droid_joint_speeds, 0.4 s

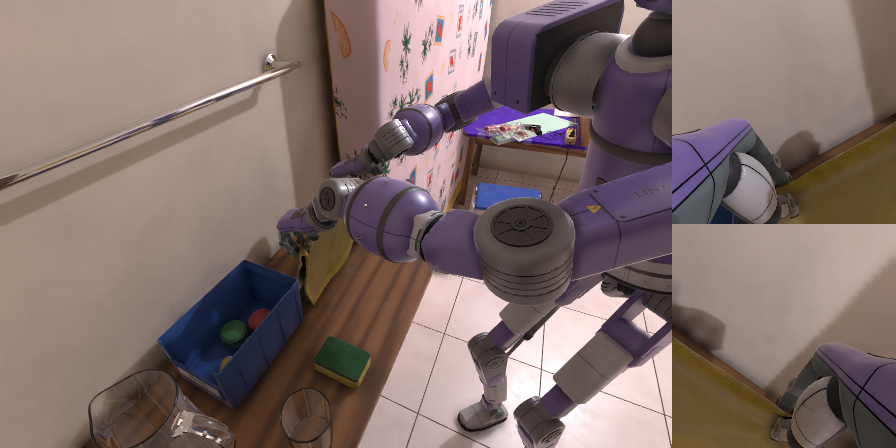R joints 11 59 -3 129 12 -86 77, 408 -393 142, 11 -9 -99, 72 -68 14, 0, tips 15 36 124, 22 50 126, 3 49 125, -12 47 122. L joints 93 -7 -89 60 -129 41 -144, 549 -243 141, 3 -17 -99, -72 68 -14, 0, tips 15 -35 124, 21 -50 126, 4 -48 124, -12 -47 122. Torso joints 454. Camera 610 345 622, -19 -79 -59, -96 28 -7

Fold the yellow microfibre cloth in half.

[0.15, 0.09, 0.07, -0.01, 0.12, -0.07, -0.09, 0.99, 0.000, 0.000, 0.000, 0.000, 0.000, 0.000, 0.000, 0.000, 0.000, 0.000, 0.000, 0.000, 0.11, -0.09, 0.07, -0.14, 0.11, -0.02, -0.11, 1.00, 0.000, 0.000, 0.000, 0.000, 0.000, 0.000, 0.000, 0.000, 0.000, 0.000, 0.000, 0.000, 0.000]
